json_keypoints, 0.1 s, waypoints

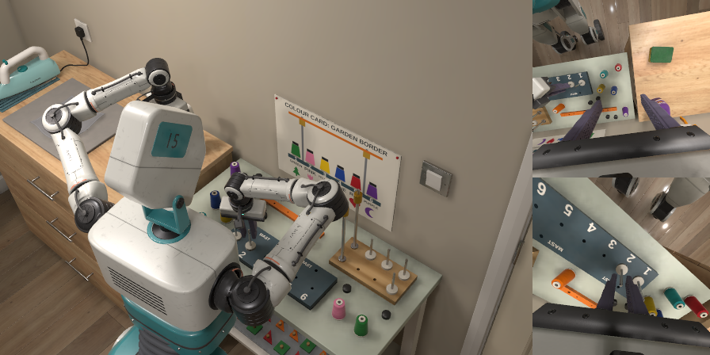R 400 40 89, 16 6 -98, -38 93 0, 21. L 442 310 326, 9 -1 -100, 14 99 0, 90. Base. Camera -547 -761 1554, 57 43 -70, 56 -83 -6
{"right": {"points": [380.7, 32.7, 207.1, 408.0, 21.1, 89.0, 392.4, 59.3, 88.9]}, "left": {"points": [431.8, 311.0, 445.2, 449.6, 364.1, 325.6, 434.4, 255.1, 325.6]}, "base": [0.0, 0.0, 0.000]}

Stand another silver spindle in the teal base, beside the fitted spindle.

{"right": {"points": [381.9, 32.1, 207.9, 408.4, 21.1, 89.5, 392.3, 59.7, 89.7]}, "left": {"points": [432.7, 311.0, 445.5, 450.6, 364.0, 325.9, 435.3, 255.1, 325.9]}, "base": [-0.4, 0.0, 0.000]}
